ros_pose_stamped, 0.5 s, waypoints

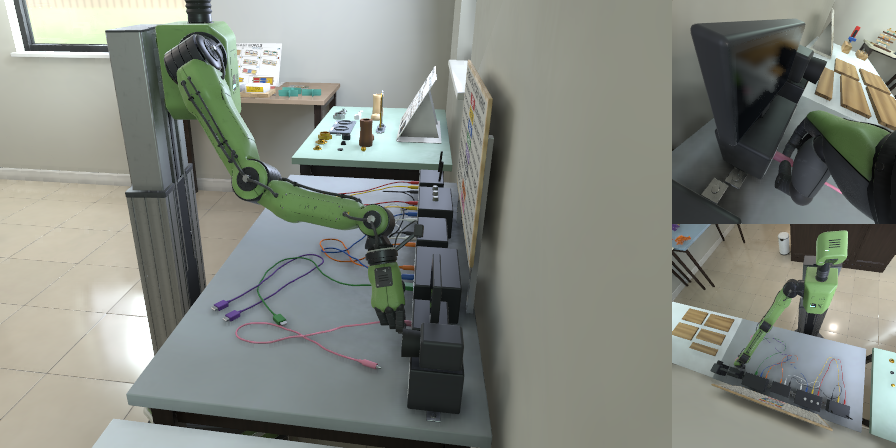R 553 -546 32, 26 10 -96, -8 -99 -13, 0, tips 17 36 105, 19 56 108, 7 45 62, -10 43 55. Base. Camera 451 -1449 663, -3 91 -41, 100 4 0
pose: {position: {x: 0.5531, y: -0.5456, z: 0.0319}, orientation: {x: -0.989, y: 0.049, z: -0.126, w: 0.058}}
gripper: {position: 0.0000}
thumb: {thumb_x: 0.0168, thumb_y: 0.0364, thumb_z: 0.1050}
index: {index_x: 0.0186, index_y: 0.0563, index_z: 0.1076}
middle: {middle_x: 0.0067, middle_y: 0.0451, middle_z: 0.0625}
ring: {ring_x: -0.0102, ring_y: 0.0433, ring_z: 0.0553}
base: {forward: 0.0000, left: 0.0000, turn_left: 0.000}

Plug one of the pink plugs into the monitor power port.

pose: {position: {x: 0.5532, y: -0.5453, z: 0.0326}, orientation: {x: -0.989, y: 0.047, z: -0.131, w: 0.058}}
thumb: {thumb_x: 0.0171, thumb_y: 0.0347, thumb_z: 0.1051}
index: {index_x: 0.0186, index_y: 0.0579, index_z: 0.1076}
middle: {middle_x: 0.0067, middle_y: 0.0449, middle_z: 0.0616}
ring: {ring_x: -0.0102, ring_y: 0.0426, ring_z: 0.0554}
